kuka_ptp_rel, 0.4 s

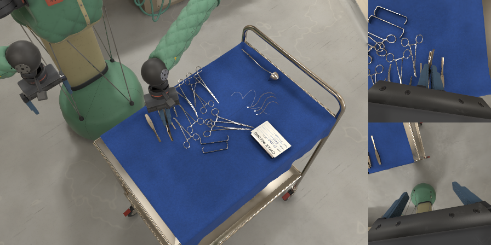R joints 112 60 -93 119 107 -99 61, 637 -281 1096, 0 0 -100, 0 -100 0, 110. L joints 98 30 -99 99 81 -71 51, 844 0 927, 32 -12 -94, -37 -93 0, 7. Torso joints 564. Camera 1429 -300 2029, -42 27 -86, 61 79 -5

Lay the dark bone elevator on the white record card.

R: PTP_REL {A1 -0.28, A2 0.09, A3 -0.57, A4 0.33, A5 -0.52, A6 0.64, A7 0.06}
L: PTP_REL {A1 -0.87, A2 1.09, A3 -0.08, A4 -3.42, A5 0.03, A6 0.98, A7 -2.36}
L: GRIP(0.1)
SET_torso({t1 8.1})
